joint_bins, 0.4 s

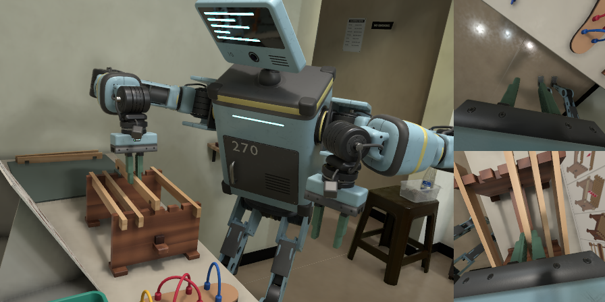R joints 127 49 -95 111 98 -82 3, 483 -198 178, 7 13 -99, 86 -51 0, 11. L joints 126 59 -94 107 97 -93 36, 483 314 182, 0 -1 -100, -20 -98 1, 39. Torso joints 420. Base. Camera 1231 426 546, -87 -42 -27, -46 88 10

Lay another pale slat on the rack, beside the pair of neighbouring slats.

121 127 125 128 121 132 129 0 128 128 128 128 128 128 128 90 128 128 128 128
